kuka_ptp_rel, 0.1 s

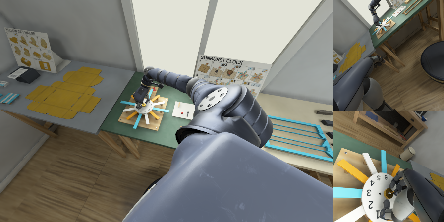R joints 34 46 -35 59 93 -80 -96, 511 -374 45, 1 0 -100, 6 100 0, 18, tips 17 24 106, 17 69 108, 6 43 74, -10 41 66, -22 39 59. L joints -46 56 51 122 103 -85 -63, 283 399 232, 0 0 -100, -35 94 0, 96, tips 15 29 113, 21 -122 113, 4 -123 115, -12 -123 111, -29 -118 91. Torso joints 789. Base. Head -54 55. Camera 92 -59 699, 34 -46 -82, -81 -59 0

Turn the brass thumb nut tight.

R: PTP_REL {A1 4.30, A2 -2.97, A3 -3.31, A4 -5.71, A5 -2.66, A6 -5.85, A7 -10.73}
R: GRIP(18.2)
L: PTP_REL {A1 -0.02, A2 -0.05, A3 0.05, A4 0.06, A5 -0.01, A6 -0.02, A7 0.01}
